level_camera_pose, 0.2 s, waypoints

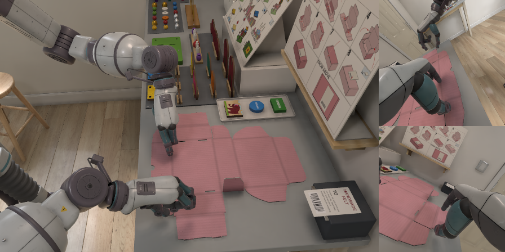R -46 717 489, 35 92 17, 93 -36 7, 30, tips 21 23 153, 22 93 154, 9 55 93. L -88 745 753, 0 100 0, -26 0 97, 44, tips 22 -14 154, 21 -102 154, 8 -54 93. Base. Camera 775, -2 67 74, 100 2 0
R488679372535592517593464507030t500500500i500500500m500500500 L478686438500600500474500597044t500500500i500500500m500500500 B500500500

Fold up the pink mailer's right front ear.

L478687438500600500474500597044i500499500m500501500
